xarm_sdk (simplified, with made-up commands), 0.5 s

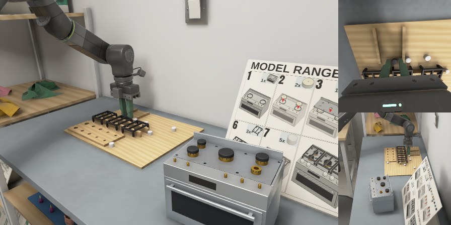R 724 -26 30, 0 0 -100, -14 -99 0, 23. Base. Camera 5 -650 393, 80 49 -36, 51 -86 -4
arm.set_servo_cartesian([724.3, -26.3, 29.7, 179.8, 0.1, -7.8])
arm.set_gripper_position(180)
base.move(0.0, 0.0, 0.0)

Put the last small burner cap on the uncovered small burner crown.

arm.set_servo_cartesian([723.7, -26.9, 26.0, 180.2, -0.1, -7.8])
arm.set_gripper_position(80)
base.move(-0.1, 0.0, 0.0)
